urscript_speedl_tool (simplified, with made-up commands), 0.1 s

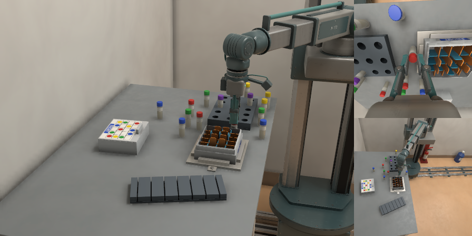R 180 560 1235, 0 100 0, -27 0 -96, 19. Base. Camera 635, 0 41 91, 100 0 0

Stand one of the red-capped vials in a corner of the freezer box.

speedl(in_tool([-0.007, 0.012, -0.215, 0.00, 0.00, 0.00]), a=5)
rq_move(215)
set_base([0.000, 0.000, 0.00])
